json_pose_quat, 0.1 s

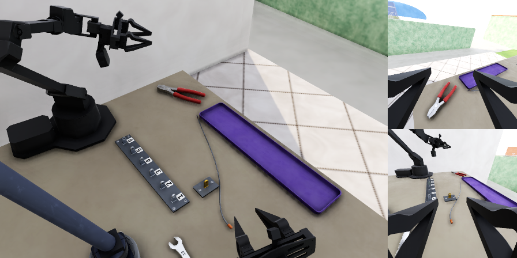R 248 -107 124, 17 95 -24, 98 -16 7, 44. L 318 478 224, 87 -42 -27, -42 -91 7, 66. Camera -9 -328 671, 37 62 -69, 86 -52 0
{"right": {"position": [0.248, -0.107, 0.124], "rotation": [0.376, -0.586, -0.528, -0.487], "gripper": 0.044}, "left": {"position": [0.318, 0.478, 0.224], "rotation": [0.158, 0.782, -0.148, 0.585], "gripper": 0.066}}

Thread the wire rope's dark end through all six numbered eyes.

{"right": {"position": [0.250, -0.082, 0.131], "rotation": [0.394, -0.584, -0.539, -0.462], "gripper": 0.032}, "left": {"position": [0.317, 0.479, 0.224]}}
